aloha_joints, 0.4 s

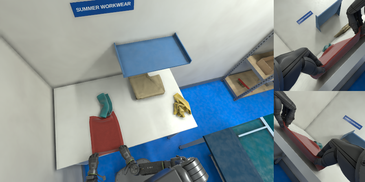R joints -1 15 -70 87 -78 -59 102, 353 28 34, 60 9 -79, 79 9 61, 0, tips 10 30 106, 14 42 105, 2 40 106, -10 38 102, -23 40 92. L joints -19 39 -29 95 45 16 -19, 388 197 36, 55 -25 -79, -73 32 -61, 0, tips 13 -30 106, 15 -42 105, 4 -42 106, -10 -38 103, -23 -40 91. Torso joints 871. Base. Camera 219 26 1214, 39 -26 -88, -46 -89 6
[-0.337, 0.673, -0.501, 1.659, 0.793, 0.275, -0.324, 0.00, 0.013, -0.030, 0.106, 0.015, -0.042, 0.105, 0.004, -0.042, 0.106, -0.010, -0.038, 0.103, -0.023, -0.040, 0.091, -0.016, 0.259, -1.225, 1.526, -1.353, -1.037, 1.779, 0.00, 0.010, 0.030, 0.106, 0.014, 0.042, 0.105, 0.002, 0.040, 0.106, -0.010, 0.038, 0.102, -0.023, 0.040, 0.092, 0.871, 0.000, 0.000, 0.000]

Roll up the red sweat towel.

[-0.392, 0.488, -0.213, 1.829, 0.759, -0.263, -0.412, 0.00, 0.015, -0.055, 0.096, 0.017, -0.031, 0.101, 0.004, -0.036, 0.103, -0.010, -0.038, 0.103, -0.023, -0.040, 0.091, 0.001, 0.294, -1.130, 1.724, -0.938, -0.983, 1.440, 0.00, 0.015, 0.054, 0.097, 0.016, 0.030, 0.100, 0.003, 0.034, 0.103, -0.010, 0.038, 0.102, -0.023, 0.040, 0.092, 0.871, 0.000, 0.000, 0.000]
